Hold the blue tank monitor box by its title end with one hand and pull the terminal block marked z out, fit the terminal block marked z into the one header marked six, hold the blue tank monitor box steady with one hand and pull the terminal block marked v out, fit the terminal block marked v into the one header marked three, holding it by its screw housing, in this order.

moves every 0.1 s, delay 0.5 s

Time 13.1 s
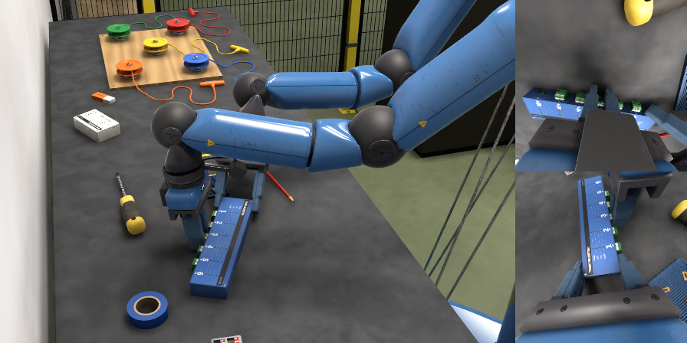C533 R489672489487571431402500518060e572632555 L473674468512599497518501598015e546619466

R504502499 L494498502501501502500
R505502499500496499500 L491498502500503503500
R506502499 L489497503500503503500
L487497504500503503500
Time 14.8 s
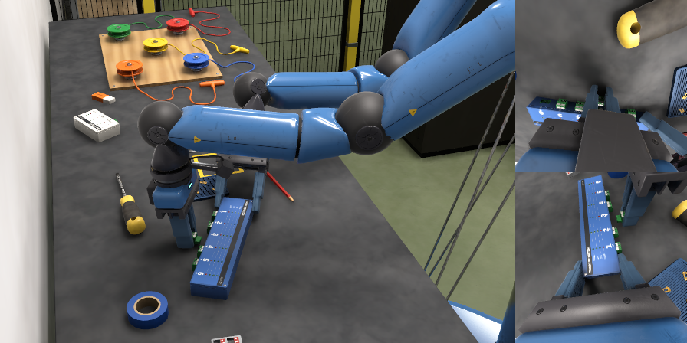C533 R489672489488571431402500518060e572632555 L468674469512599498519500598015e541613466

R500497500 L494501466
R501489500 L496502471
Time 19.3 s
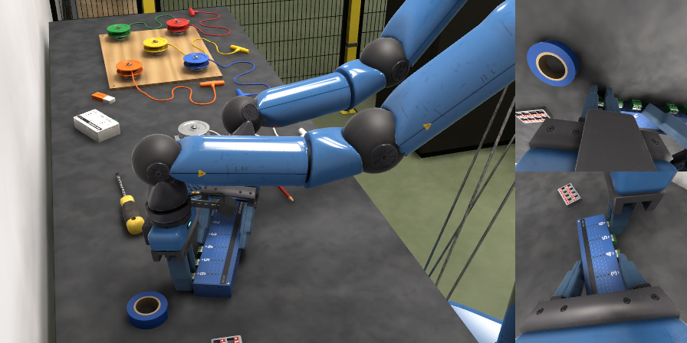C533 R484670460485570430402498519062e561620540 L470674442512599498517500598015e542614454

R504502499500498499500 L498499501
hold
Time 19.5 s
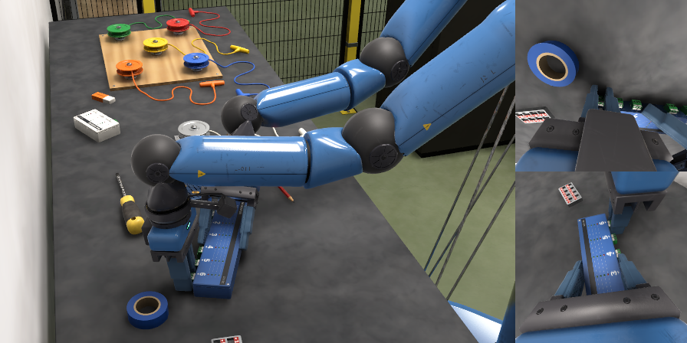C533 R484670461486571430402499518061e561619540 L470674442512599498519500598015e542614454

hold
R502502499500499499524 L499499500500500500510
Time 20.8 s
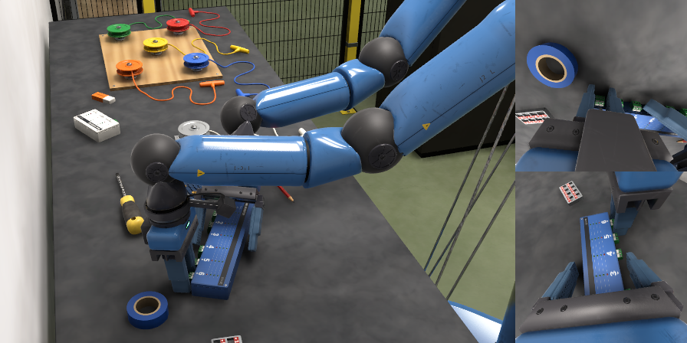C533 R484671460487571431402500518088e561619540 L469675443512599497519500598025e542614454

R506498529 L501496531
R506499536 L506498541500499500500
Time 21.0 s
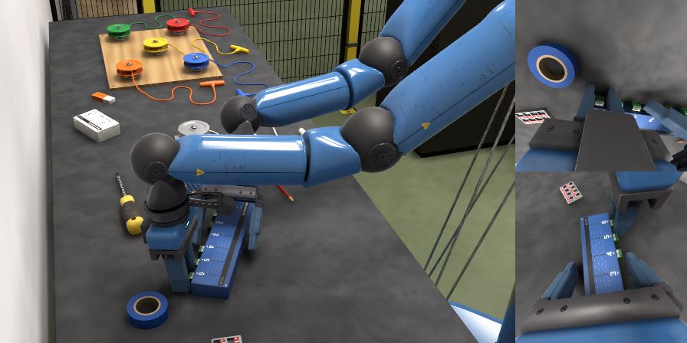C533 R484670461487571431402500518088e561619540 L469674443512599497519500598025e542614454

R507500540 L509499546
R508500540 L509500547
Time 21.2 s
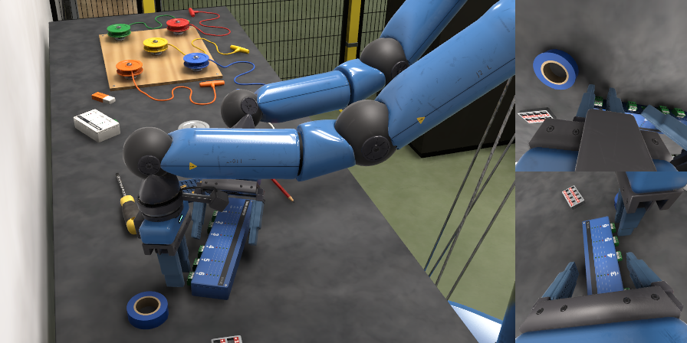C533 R484667461487571430402500518088e562620540 L466672444512599497519500598025e539611455

R507500536 L508500546
R505501531 L508500544
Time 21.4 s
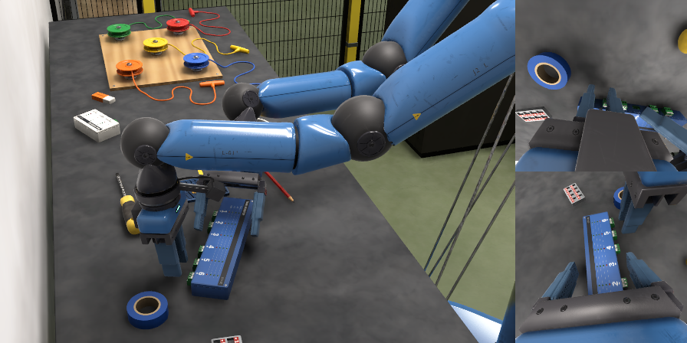C533 R485666467488571430402500517088e563623543 L465670449512599497519500598025e538610457

R504507521 L507500536
R502512511500500500460 L507502527
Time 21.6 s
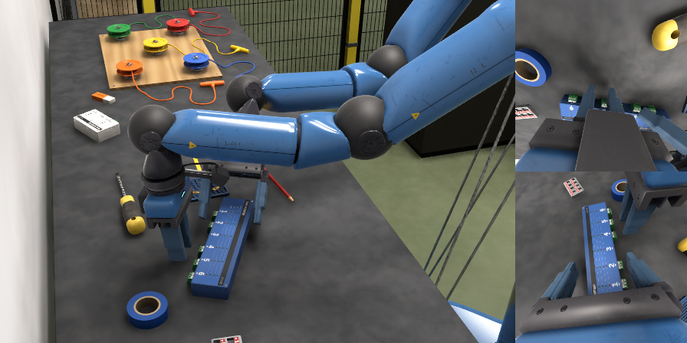C533 R487666476488571430402500518088e566626548 L467670459512599497518501598025e540612461

R501514504500500500460 L509505515
R500512500500500500460 L511508505
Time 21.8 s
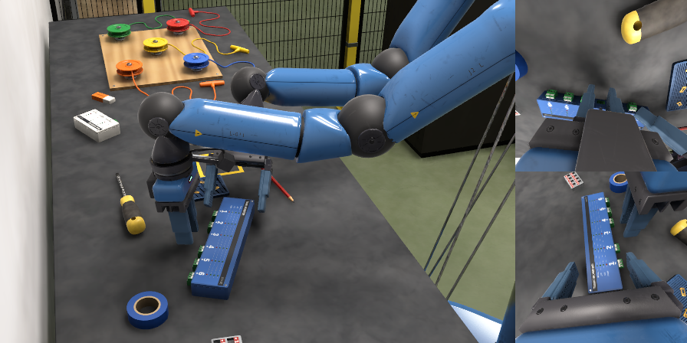C533 R489666484488571430402500518088e570630552 L469670470512599497518501598025e541614466

R500507499 L511509500
L510508498
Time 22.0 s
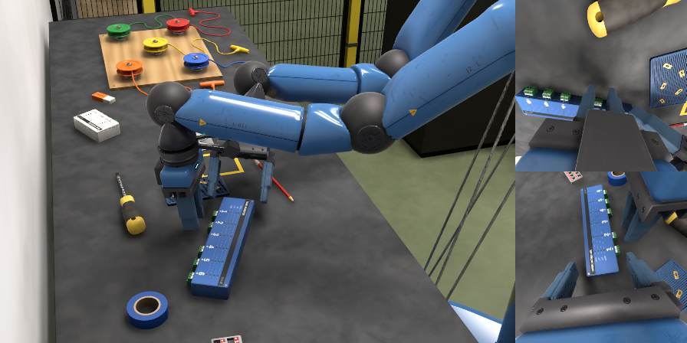C533 R489666490488571430402500518088e572632556 L470670477512599497518501598025e543615470

R500499500500500500460 L506504499500499500500
R500499501500500500460 L502501500
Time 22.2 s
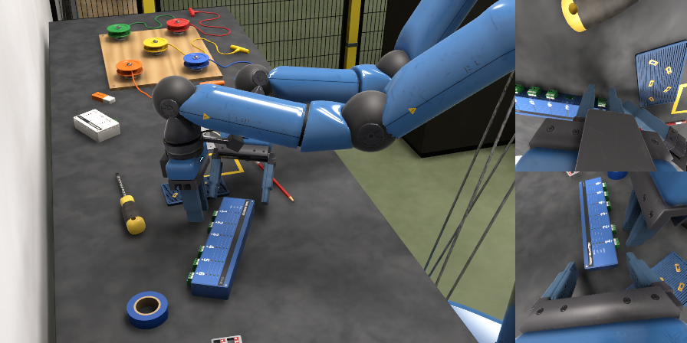C533 R490670493488571430402500518088e573633557 L472671484512599497518501598025e544616473

R500499501500500500490
R500499500500500500490
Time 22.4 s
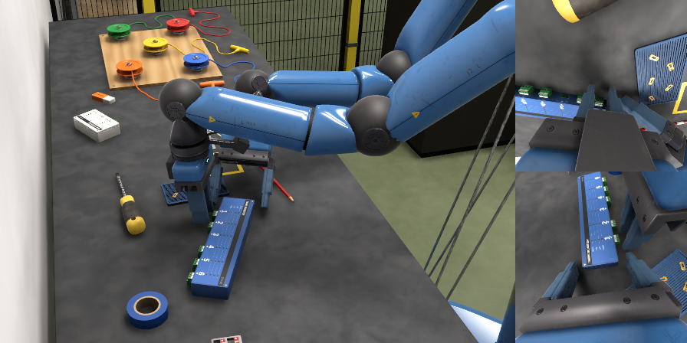C533 R490672492488571430402500518080e573633557 L475673485512599497518501598025e546618474

R501499500500500500490
hold
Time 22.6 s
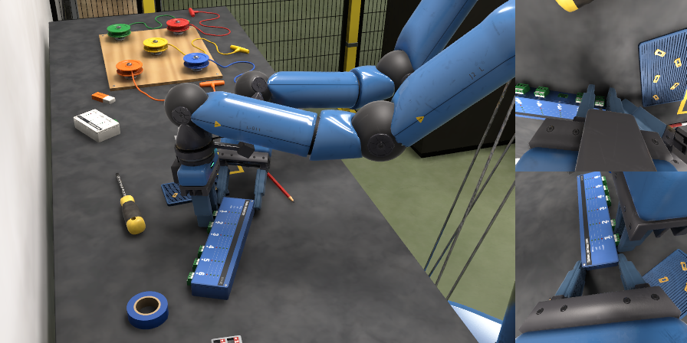C533 R490673492488571430402500518060e573633557 L477674484512599497518500598025e548621473

hold
hold
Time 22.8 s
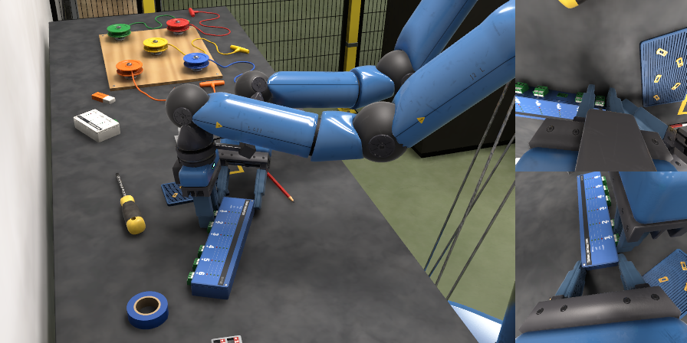C533 R490673492488571430402500518060e573633557 L477674485512599497517500598025e549621473

hold
hold
hold
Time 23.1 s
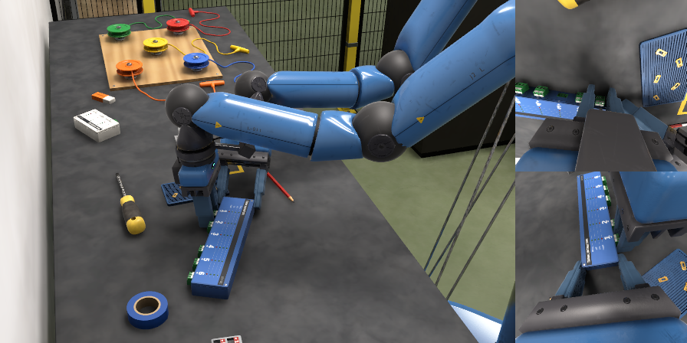C533 R490673493488571430402500518060e573633557 L477674485512599497517500598025e549621473

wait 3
L500500500500500500475
hold
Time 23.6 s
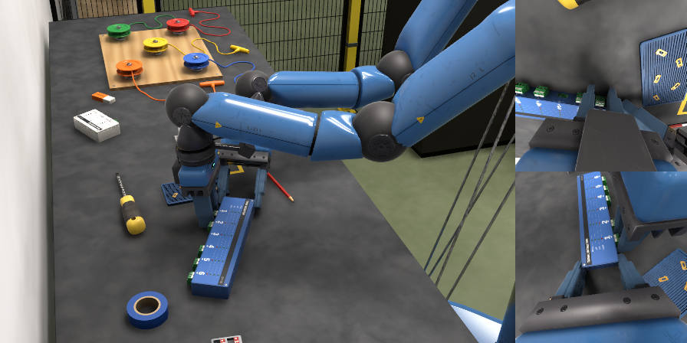C533 R490673493488571430402500518060e574633557 L477674485512599497517500598025e549621473

hold
L501499500
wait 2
L500499500
R501500500500500500500 L498499500500501501500
R502500500 L497499501
